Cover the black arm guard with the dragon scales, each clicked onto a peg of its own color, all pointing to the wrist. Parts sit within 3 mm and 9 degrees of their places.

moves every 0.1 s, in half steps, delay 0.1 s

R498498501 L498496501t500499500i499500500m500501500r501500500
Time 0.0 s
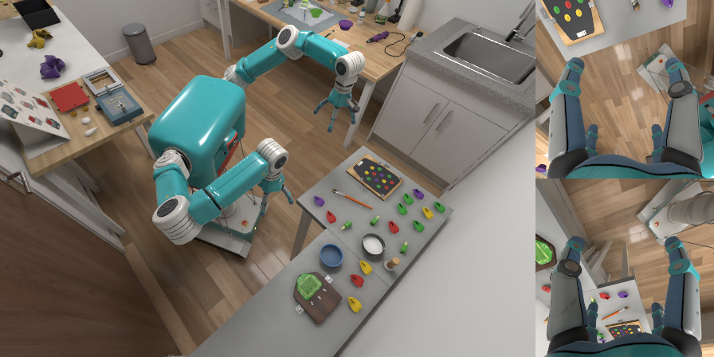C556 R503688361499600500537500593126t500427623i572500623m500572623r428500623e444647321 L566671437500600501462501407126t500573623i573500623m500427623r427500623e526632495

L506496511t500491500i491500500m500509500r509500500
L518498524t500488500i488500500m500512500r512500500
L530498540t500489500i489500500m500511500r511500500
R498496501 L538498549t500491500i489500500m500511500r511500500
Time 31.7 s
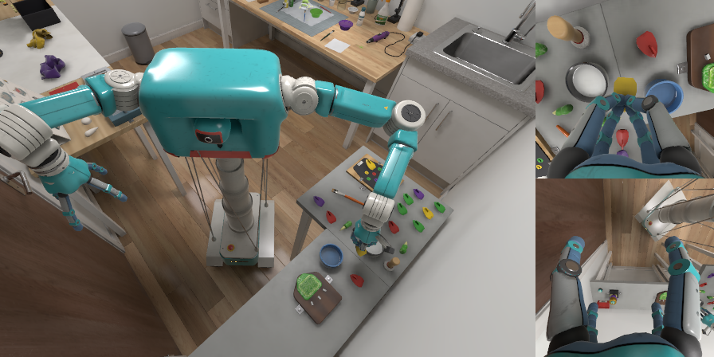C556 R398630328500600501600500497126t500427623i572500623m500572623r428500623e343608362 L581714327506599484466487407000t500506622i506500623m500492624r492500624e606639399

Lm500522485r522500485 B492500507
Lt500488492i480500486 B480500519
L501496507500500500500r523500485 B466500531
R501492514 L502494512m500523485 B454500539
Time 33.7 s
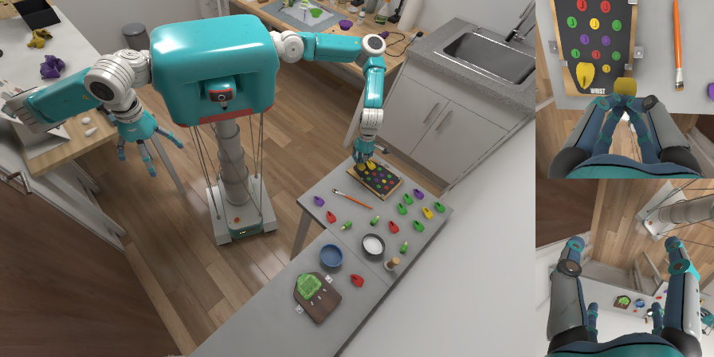C556 R425631362500600501596500527126t500427623i572500623m500572623r428500623e362608378 L600714416510599487496488401000t500505622i506500623m500492624r492500624e601639492

R498496504
L507498505t500489494i482500488m500520487r521500487 B500500500
R500498500 L525504511t500491495i484500490m500518489r518500489
L542512517500502500500i485500491m500517490r517500490
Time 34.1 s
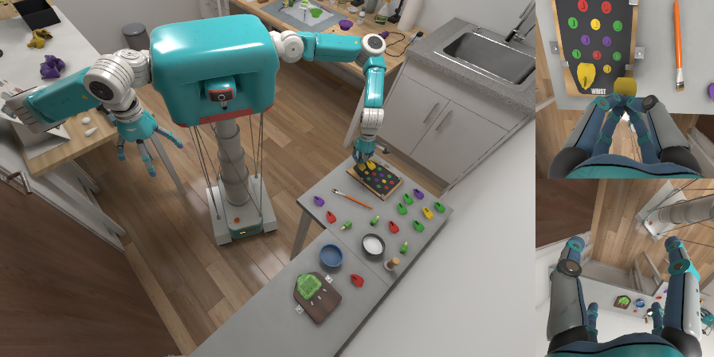C556 R425630362500600501596500527126t500427623i572500623m500572623r428500623e362608377 L601714417510599487496488401000t500506622i506500623m500492624r492500624e601639492

L543526521t500492495i486500491m500516490r516500490
L537534519i487500492m500516491r516500491
L519536510m500515491r515500491
L507528502t500493496
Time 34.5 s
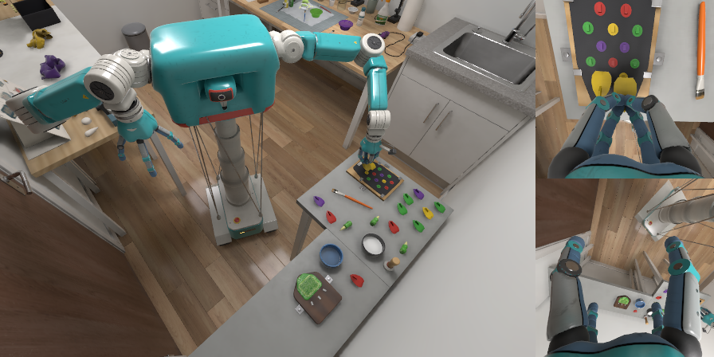C556 R425630362500600501596500527126t500427623i572500623m500572623r428500623e362608377 L609720420510599487495488401001t500506622i506500623m500492624r491500624e601640494

L500516500i488500493r515500492
Lm500514492
Lr514500492
hold
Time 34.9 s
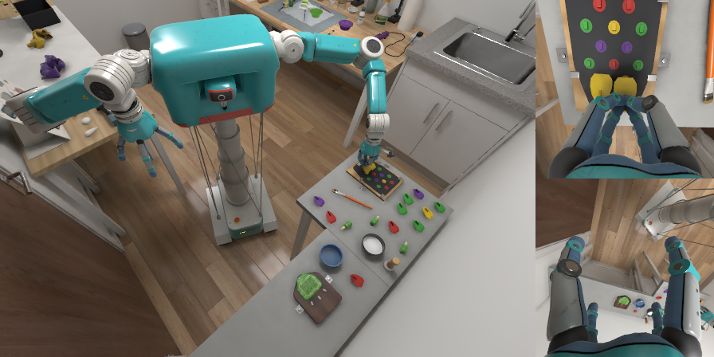C556 R425630362500600501596500527126t500427623i572500623m500572623r428500623e362608378 L609723420510599487495488401001t500506622i506500623m500492624r491500624e601643494

L498498501499502498500
L501506502493502495500
L501512502491502492500
L500510503493502495500
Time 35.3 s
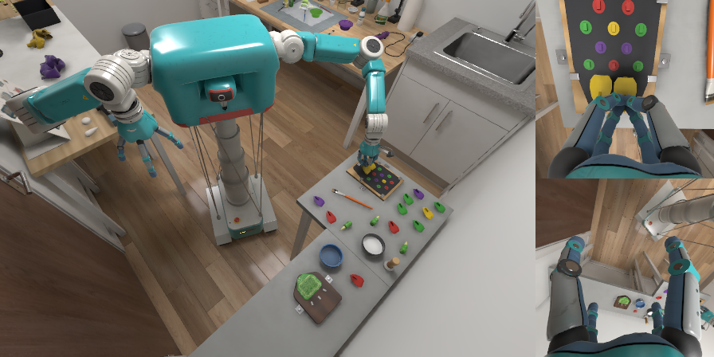C556 R425631362500600501596500527126t500427623i572500623m500572623r428500623e362608378 L610725420512598484494485401001t500506622i506500623m500492624r491500624e601643495

L498506501
hold
hold
hold
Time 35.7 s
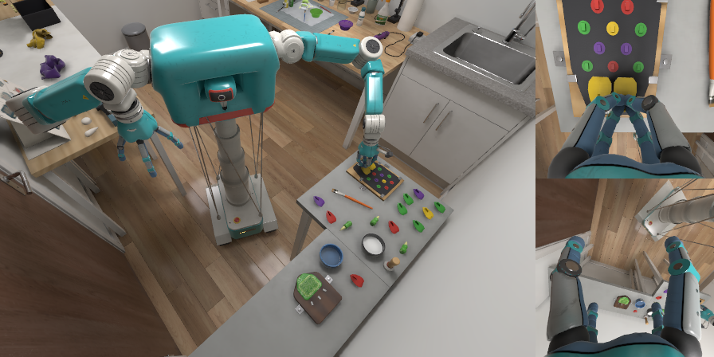C556 R425631362500600501596500527126t500427623i572500623m500572623r428500623e362608378 L609726420513598482493483402001t500506622i506500623m500492624r491500624e601643496

L500498500t500496498i492500496m500509495r509500495
L502498499t500499499i498500499m500502499r502500499
L503498497t500501500i501500500m500499500r499500500
L506498495t500502500i502500500m500498500r498500500
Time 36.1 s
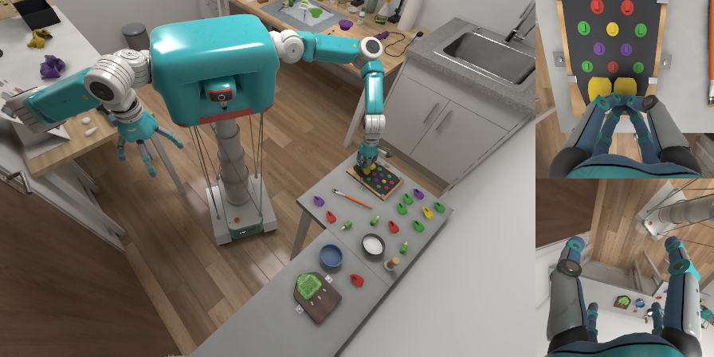C556 R425631362500600501596500527126t500427623i572500623m500572623r428500623e362608378 L610726420513598482493483402003t500507623i507500623m500490624r490500625e601644495

L511502488503502500500t500503499i503500499m500497499r497500499
L513504481506502501500t500505499i506500499m500495499r495500499
L517506476506502501500t500507500i507500500m500493499r493500499
L519506476506504501500m500495500r495500500
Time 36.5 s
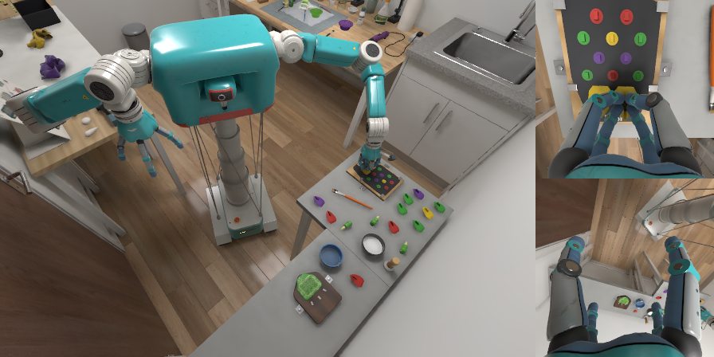C556 R425631362500600501596500527126t500427623i572500623m500572623r428500623e362608378 L612727417513598485492486401010t500511622i511500623m500487624r487500624e600646492

L514506483r498500500
L506508495i502500500m500499500
L500518500m500501500
L500526503
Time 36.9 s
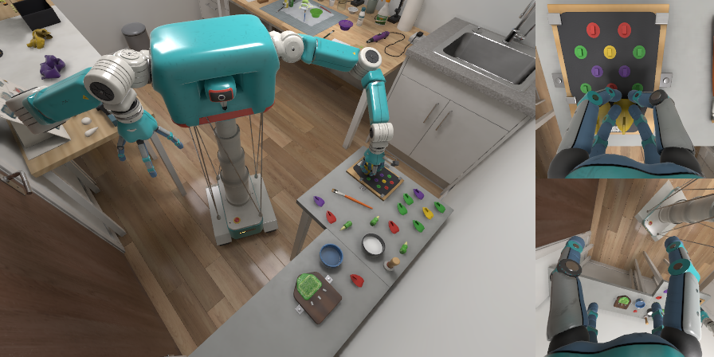C556 R425631362500600501596500527126t500427623i572500623m500572623r428500623e362608378 L615729414512598486490488401018t500516623i515500623m500484623r483500623e600650488

L500538503
L499546506m500498501r499500501
L499542508r497500502
Lm500491505r493500504
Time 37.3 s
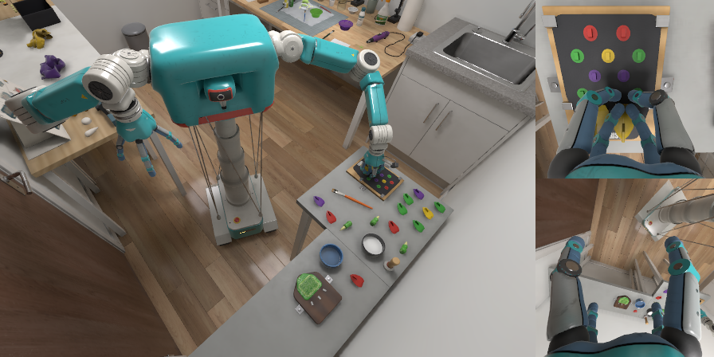C556 R424631362500600501596500527126t500427623i572500623m500572623r428500623e362608378 L615731413513598485490486401011t500516623i516500623m500491619r490500620e599652487

Lm500489506r492500505
Lm500488506r490500505
L496530511m500486507r489500506
L496510511m500485508r488500507
L496486511503496500500m500483508r487500507
L495474512503486500500m500482508r485500507
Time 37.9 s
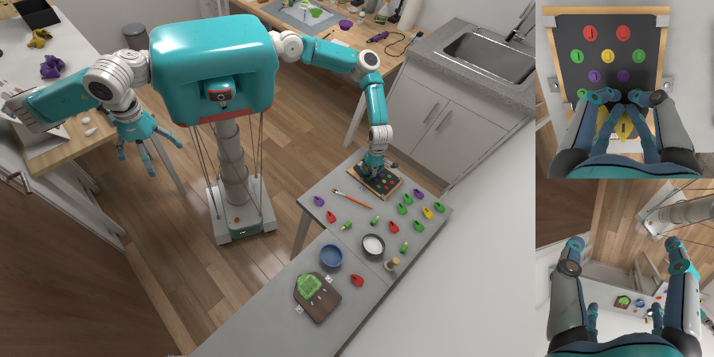C556 R425631362500600501596500527126t500427623i572500623m500572623r428500623e362608378 L615731413513598486490487401012t500516623i516500623m500490620r489500620e599652487

L495468512500476500500m500485505
L496468508498468501500r498500500
L499472506498464501500m500505498r506500497
L501474504500464500500m500510496
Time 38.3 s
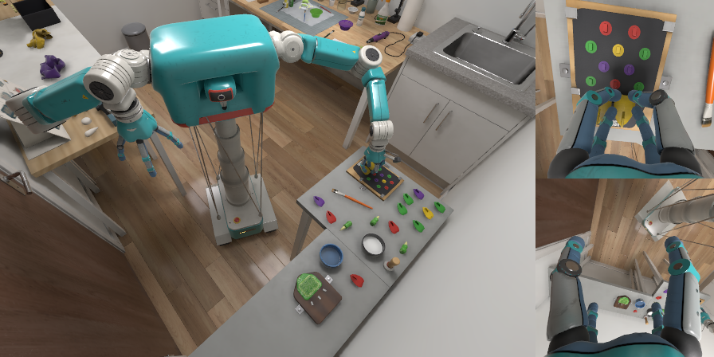C556 R425630362500600501596500527126t500427623i572500623m500572623r428500623e362608378 L614725415514598488506487401029t500516623i516500623m500473627r476500627e600648488

L499474506500464500500r506500497
L498476510500464500500m500506497
L499476511501464502500
L499478514501466502500
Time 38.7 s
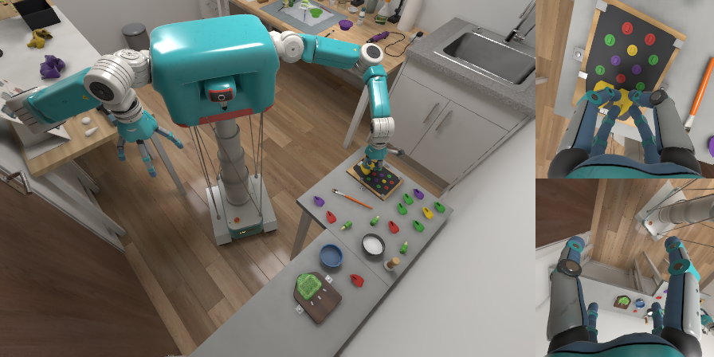C556 R425630362500600501596500527126t500427623i572500623m500572623r428500623e362608378 L615720416517598492532487406020t500516623i516500623m500482624r483500623e601646489

L499480514500466500500m500501500
L498480517500464500500
L498480517500464500500
L498480517500464500500
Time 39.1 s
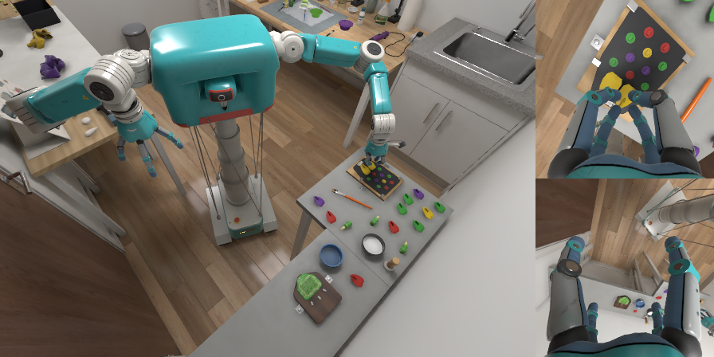C556 R425631362500600501596500527126t500427623i572500623m500572623r428500623e362608378 L614716419518598497556487418019t500516623i516500623m500484623r484500623e601644490

L498482517500468500500
L499488511501480502500
hold
hold
